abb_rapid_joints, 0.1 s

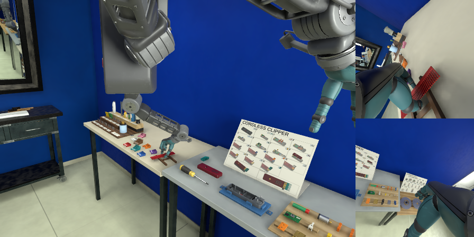R joints 38 126 -49 124 106 -34 8, 392 -509 1401, 0 0 -100, 100 0 0, 96, tips 15 -12 123, 21 106 124, 4 106 125, -13 107 122. L joints -13 23 -10 77 -3 -99 110, 199 439 880, -41 -13 -91, 33 -94 -2, 19, tips 15 -23 124, 16 -71 125, 6 -44 68, -10 -40 61. Torso joints 679. Base. Camera -22 -839 1534, 22 93 -30, 97 -22 3
T_ROB_R: MoveAbsJ [37.8,126.0,-49.1,123.8,106.0,-34.2,8.2], vmax, fine, tool0;
T_ROB_R: g_MoveTo 96.0;
T_ROB_R: Set_thumb [15.0,-12.0,123.1];
T_ROB_R: Set_index [21.1,105.7,124.2];
T_ROB_R: Set_middle [4.0,106.3,125.3];
T_ROB_R: Set_ring [-12.5,106.7,121.6];
T_ROB_L: MoveAbsJ [-12.7,23.0,-9.6,77.2,-2.9,-98.8,109.9], vmax, fine, tool0;
T_ROB_L: g_MoveTo 19.1;
T_ROB_L: Set_thumb [14.7,-23.3,124.1];
T_ROB_L: Set_index [15.5,-71.0,125.3];
T_ROB_L: Set_middle [6.2,-43.7,68.3];
T_ROB_L: Set_ring [-9.8,-40.3,60.7];
Set_torso [678.7];
Set_base [0.0,0.0,0.0];

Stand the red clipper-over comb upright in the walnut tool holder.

T_ROB_L: MoveAbsJ [-12.8,23.0,-9.6,77.3,-2.9,-98.9,109.9], vmax, fine, tool0;
T_ROB_L: g_MoveTo 4.1;
T_ROB_L: Set_thumb [14.7,-29.3,123.1];
T_ROB_L: Set_index [15.5,-65.4,124.2];
T_ROB_L: Set_middle [6.2,-43.7,66.2];
T_ROB_L: Set_ring [-9.8,-41.3,59.2];
